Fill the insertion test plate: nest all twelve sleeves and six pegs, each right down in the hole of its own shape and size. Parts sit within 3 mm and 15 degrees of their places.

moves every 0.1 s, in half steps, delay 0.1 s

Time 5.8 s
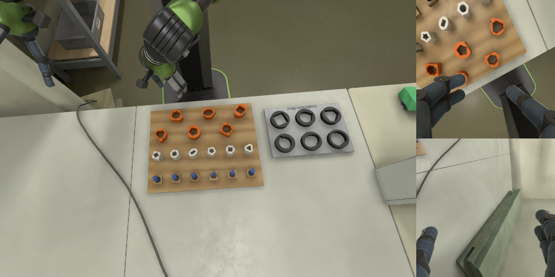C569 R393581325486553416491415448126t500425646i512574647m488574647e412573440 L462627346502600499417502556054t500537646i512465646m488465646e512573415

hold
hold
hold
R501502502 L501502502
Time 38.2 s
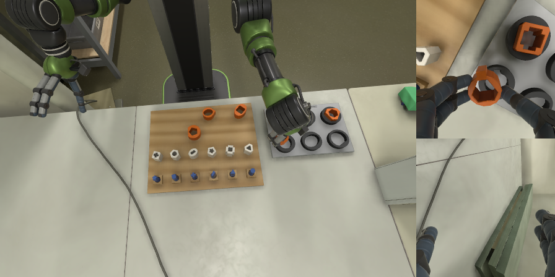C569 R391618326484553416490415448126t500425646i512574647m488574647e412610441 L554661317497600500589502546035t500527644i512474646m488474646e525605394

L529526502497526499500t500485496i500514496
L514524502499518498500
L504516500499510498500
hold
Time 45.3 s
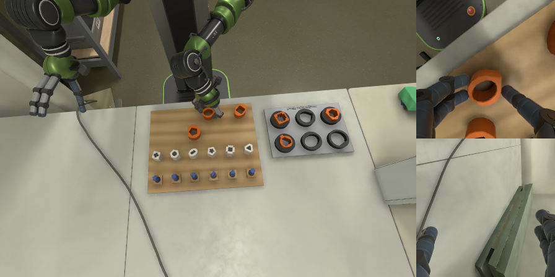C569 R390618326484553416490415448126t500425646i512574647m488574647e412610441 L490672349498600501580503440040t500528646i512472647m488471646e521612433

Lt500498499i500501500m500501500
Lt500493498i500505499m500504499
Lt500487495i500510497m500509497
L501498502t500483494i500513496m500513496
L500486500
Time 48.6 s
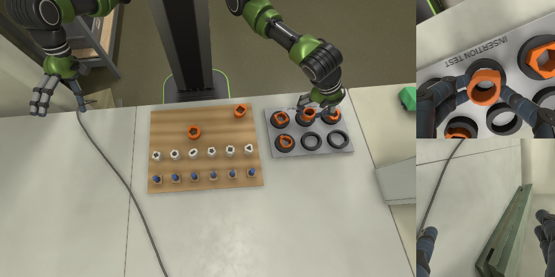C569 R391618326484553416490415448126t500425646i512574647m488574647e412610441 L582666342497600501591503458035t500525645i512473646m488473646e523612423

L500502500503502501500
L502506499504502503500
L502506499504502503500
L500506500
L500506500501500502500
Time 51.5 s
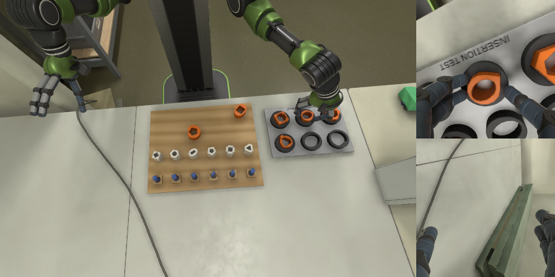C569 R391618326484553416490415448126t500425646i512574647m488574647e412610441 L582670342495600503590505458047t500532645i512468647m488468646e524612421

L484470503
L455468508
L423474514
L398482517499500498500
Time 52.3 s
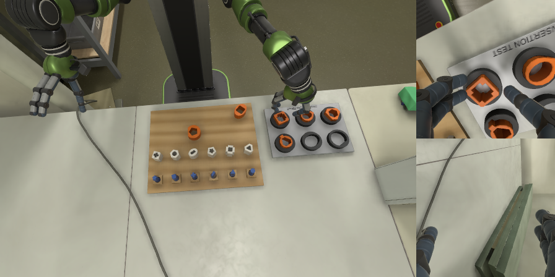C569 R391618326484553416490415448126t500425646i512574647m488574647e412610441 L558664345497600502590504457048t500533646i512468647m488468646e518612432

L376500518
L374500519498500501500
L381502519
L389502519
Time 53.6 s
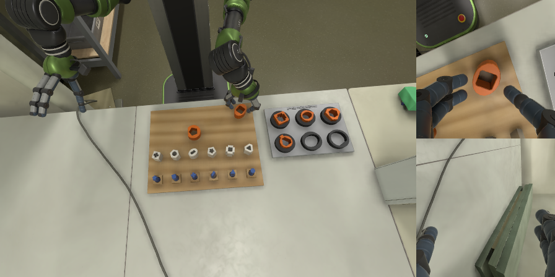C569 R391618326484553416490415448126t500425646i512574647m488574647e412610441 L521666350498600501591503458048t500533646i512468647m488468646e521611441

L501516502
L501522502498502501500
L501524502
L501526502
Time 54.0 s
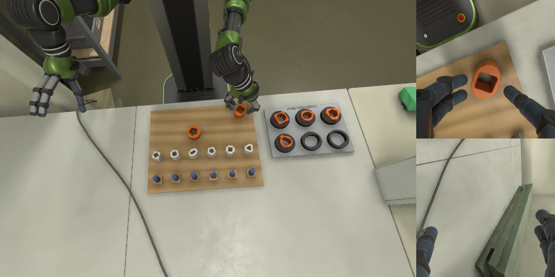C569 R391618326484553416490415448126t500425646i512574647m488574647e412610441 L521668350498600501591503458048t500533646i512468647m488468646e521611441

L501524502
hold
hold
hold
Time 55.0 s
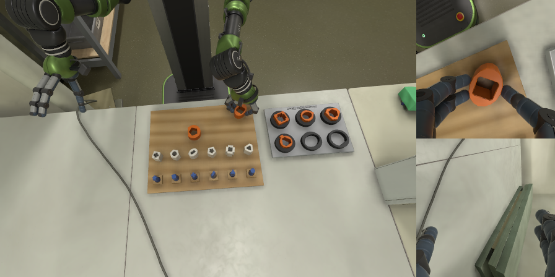C569 R391618326484553416490415448126t500425646i512574647m488574647e412610441 L521672350497600501591503458038t500528646i512473647m488473646e521611441

Lt500494498i500504499
Lt500487496i500509498m500508498
L501498502t500482495i500513497m500511497
L501486502m500512497
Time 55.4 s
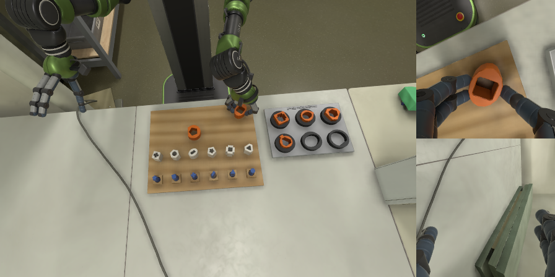C569 R391618326484553416490415448126t500425646i512574647m488574647e412610441 L521672350497600501590503458036t500526645i512473647m488474647e521611441

L503472501i500514496m500513496
L518452491500504500500
L538440482500508500500
L568444466500512500500
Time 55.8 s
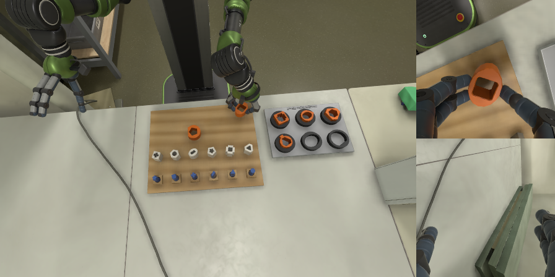C569 R391618326484553416490415448126t500425646i512574647m488574647e412610441 L522667349497600501590503456035t500525645i512473646m488474646e521611442

L591458453500514500500
L607478445500514500500
L612490441500514500500
L614496442499514498500
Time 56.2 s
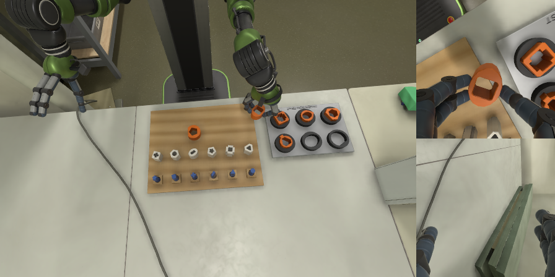C569 R390618326484553416490415448126t500425646i512574647m488574647e412610441 L537661341497600501586504449035t500525645i512473646m488474646e519612436

L614498442499514498500
L614498442499514498500
L613498440499514498500
L613500440499514498500
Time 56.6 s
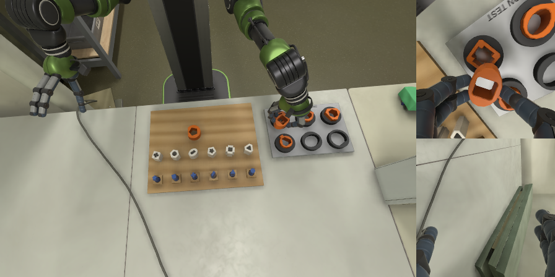C569 R391618326484553416490415448126t500425646i512574647m488574647e412610441 L557661331497600502582504442035t500525645i512473646m488474646e520612424

L610502442499514498500
L601508448499514498500
L590514456497512499500
L563520468497510499500
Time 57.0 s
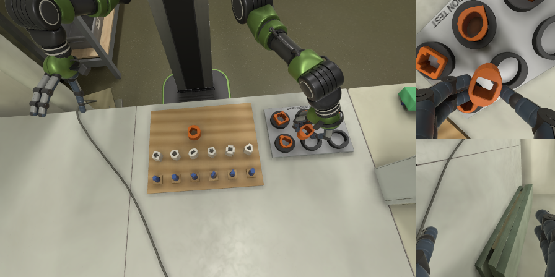C569 R391618326484553416490415448126t500425646i512574647m488574647e412610441 L576662321497600503576504436035t500525645i512473646m488474646e527610411

L536524483
L514518493
hold
hold
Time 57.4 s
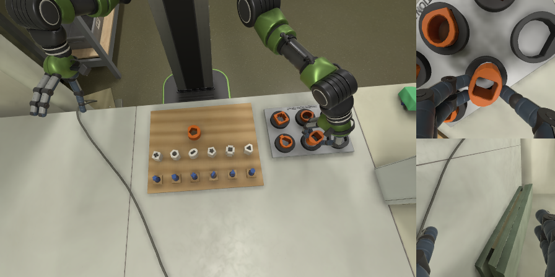C569 R391618326484553416490415448126t500425646i512574647m488574647e412610441 L583665317497600502574503433035t500525645i512473646m488474646e531608405

hold
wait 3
L496498502
hold
hold
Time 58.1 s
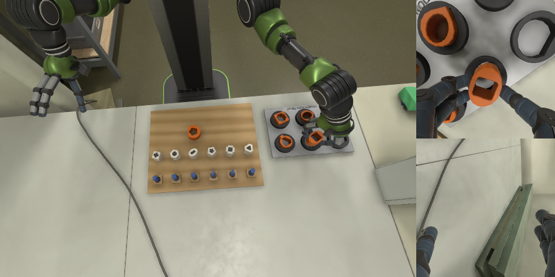C569 R391618326484553416490415448126t500425646i512574647m488574647e412610441 L582666317498600502574503433035t500525645i512473646m488474646e531608405

hold
L501502502501502502500
L500506500502504504500
L500506500
L500506500
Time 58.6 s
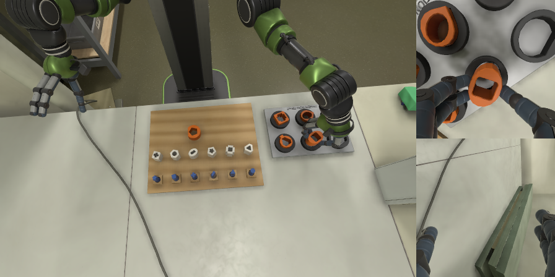C569 R391618326484553416490415448126t500425646i512574647m488574647e412610441 L582666317497600502574504432035t500525645i512473646m488474646e531608405

L501506502
L501506502
L499508503
L499512503
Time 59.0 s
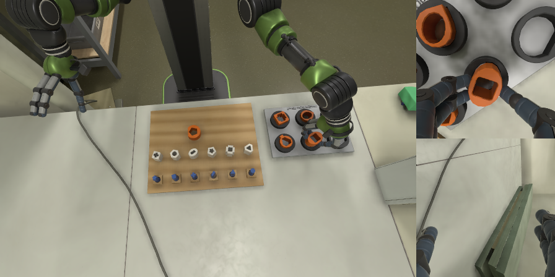C569 R391618326484553416490415448126t500425646i512574647m488574647e412610441 L582668317496600502573504432035t500525645i512473646m488474646e532608404

L498514501
L498512501
hold
hold
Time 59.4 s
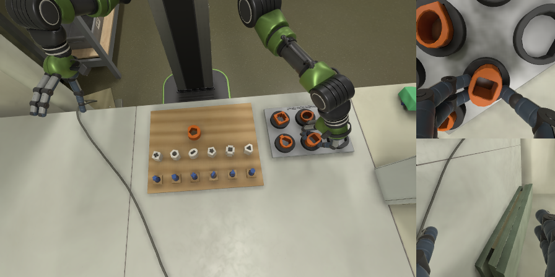C569 R391618326484553416490415448126t500425646i512574647m488574647e412610441 L582670317496600503573505432035t500526645i512473646m488474646e532608404

L499500503
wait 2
Lt500492498i500507498m500507498
Lt500499500i500501500m500501500
Lt500502500i500499500m500499500
Lt500503500i500497500m500497500
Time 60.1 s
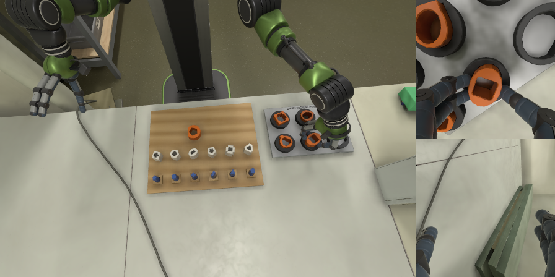C569 R391618326484553416490415448126t500425646i512574647m488574647e412610441 L582670317496600502573504432036t500526645i512473646m488473646e532608404

Lt500504500i500496500m500496500
Lt500505500i500496500m500496500
Lt500506501
Lt500506501i500499500
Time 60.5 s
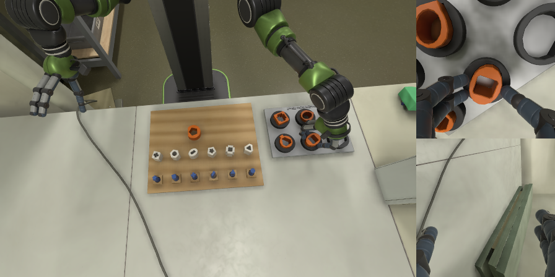C569 R391618326484553416490415448126t500425646i512574647m488574647e412610441 L582670317496600502573504432043t500529645i512469647m488469647e532608404

Lt500506501
Lt500503500
L500492500t500501500
L500480500t500499500
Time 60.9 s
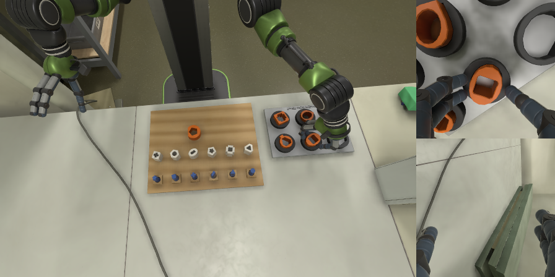C569 R391618326484553416490415448126t500425646i512574647m488574647e412610441 L582670317496600502573504432050t500535646i512468647m488468647e532608404

L486466502500502500500
L459458506500506500500t500499500
L424462512500512500500t500505500i500494500m500494500
L397474515500514500500
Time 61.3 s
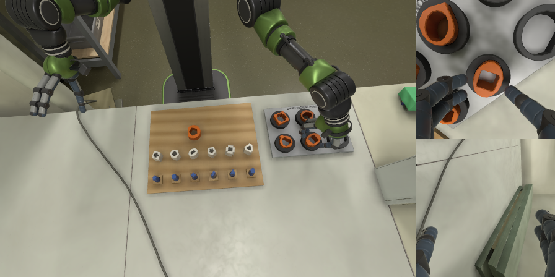C569 R391618326484553416490415448126t500425646i512574647m488574647e412610441 L580666317496600502572504431049t500534646i512468647m488468647e531608405

L380484517499516498500
L373494517500516500500
L371498516500518500500
L373500516500518500500
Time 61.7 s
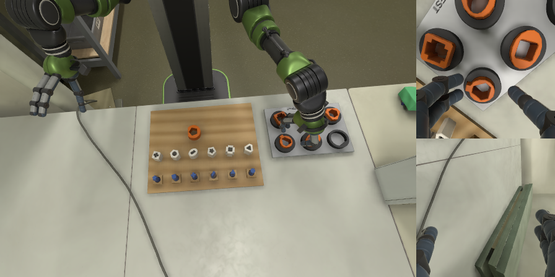C569 R391618326484553416490415448126t500425646i512574647m488574647e412610441 L561663319498600502566503425059t500539646i512462647m488463647e524611413

L373500516500518500500
L373498517500516500500
L372498518501516502500
L372500518501516502500
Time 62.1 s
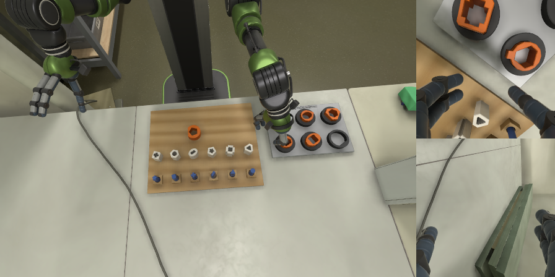C569 R391618326484553416490415448126t500425646i512574647m488574647e412610441 L539663322499600503558503418060t500539646i512462647m488463647e520612420

L371500516498518501500
L373500516498518501500
L373498516498518501500
L373498516501516502500
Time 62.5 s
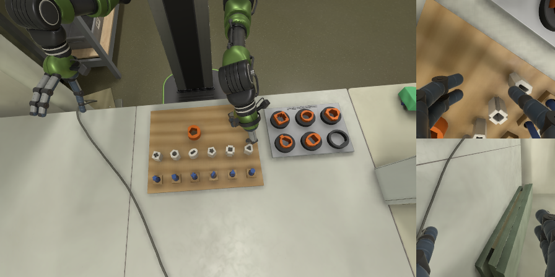C569 R391618326484553416490415448126t500425646i512574647m488574647e412610441 L517663324499600502549502413060t500539646i512462647m488463647e518612424

L373498517501516502500
L372500518501516502500
L378502518500516500500
L386506516500516500500
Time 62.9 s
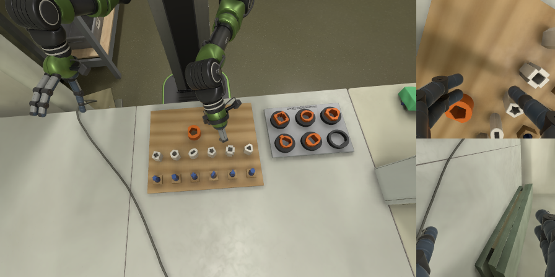C569 R390618326484553416490415448126t500425646i512574647m488574647e412610441 L495663327500600502540502408060t500539646i512462647m488463647e517612423

L408510512500514500500
L435516508501510502500
L463516506
hold
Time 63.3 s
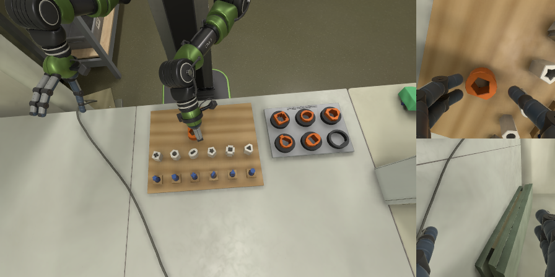C569 R390618326484553416490415448126t500425646i512574647m488574647e412610441 L478664329501600503532502405060t500539646i512462647m488463647e514611420

hold
hold
hold
hold
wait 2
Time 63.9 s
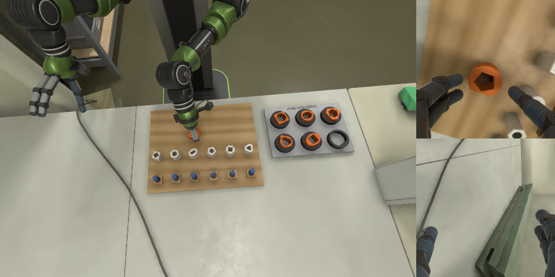C569 R390618326484553416490415448126t500425646i512574647m488574647e412610441 L476666329500600503532503405060t500539646i512462647m488463647e513611419

hold
L504508503498502501500
L504516503
L502524504
L501524502
L501524502
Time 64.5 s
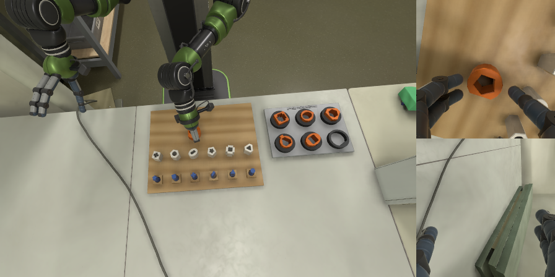C569 R390618326484553416490415448126t500425646i512574647m488574647e412610441 L476668329499600502531502405060t500539646i512462647m488463647e513611420

L501522502
L501514502
L501508502
hold
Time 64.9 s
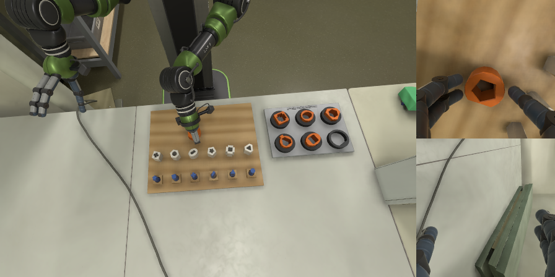C569 R390618326484553416490415448126t500425646i512574647m488574647e412610441 L476672329499600502531502405060t500539646i512462647m488463647e513611420

Lt500496500i500504500m500504500
Lt500495500i500505500m500505500
Lt500495500i500505500m500505500
Lt500495500i500505500m500505500
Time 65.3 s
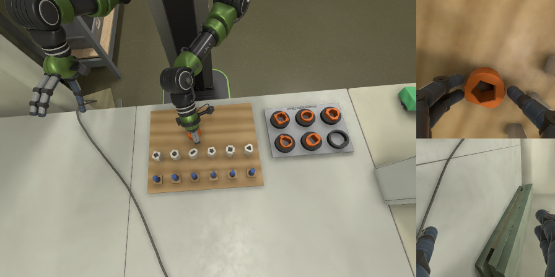C569 R390618326484553416490415448126t500425646i512574647m488574647e412610441 L476672329499600502531502405055t500536646i512465647m488465647e513611420

Lt500495500i500505500m500505500
Lt500499500i500505500m500501500
Lt500497499i500502499m500502499
Lt500490498i500506499m500507499
Lt500483496i500510498m500512498
Lt500483495i500513497m500513497
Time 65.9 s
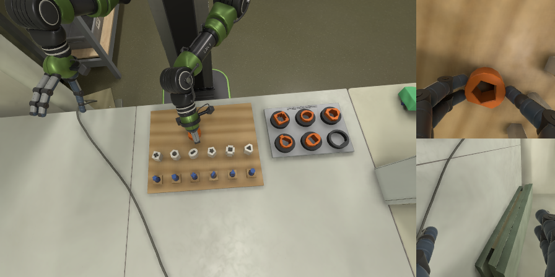C569 R390618326484553416490415448126t500425646i512574647m488574647e412610441 L476672329499600502531502405048t500533645i512469647m488468646e513611420

L501496502t500483496i500514497m500514497
L501486502498498501500t500484496m500515497
L503472501498494501500
L513452500500484500500
